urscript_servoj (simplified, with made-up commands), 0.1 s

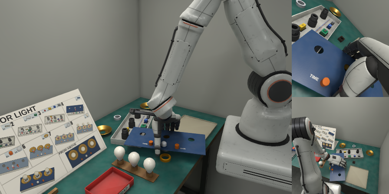R joints -20 25 136 -76 53 140, 443 -18 39, 1 -4 -100, 19 -98 4, 136, tips 22 -18 173, 30 155 173, 6 151 175, -18 153 171, -40 147 146. Torso joints 576. Base. Camera 151 775 594, 39 -84 -37, -91 -41 -1
servoj([-0.3414, 0.4325, 2.3807, -1.3222, 0.9212, 2.4379])
rq_move(0)
set_thumb([0.022, -0.018, 0.173])
set_index([0.030, 0.155, 0.173])
set_middle([0.006, 0.151, 0.175])
set_ring([-0.018, 0.153, 0.171])
set_little([-0.040, 0.147, 0.146])
set_torso([0.576])
set_base([0.000, 0.000, 0.0000])

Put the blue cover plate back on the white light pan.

servoj([-0.3408, 0.4174, 2.3833, -1.3133, 0.9283, 2.4200])
rq_move(4)
set_thumb([0.020, -0.002, 0.175])
set_index([0.030, 0.138, 0.178])
set_middle([0.006, 0.149, 0.176])
set_ring([-0.017, 0.147, 0.173])
set_base([0.000, 0.000, -0.0002])
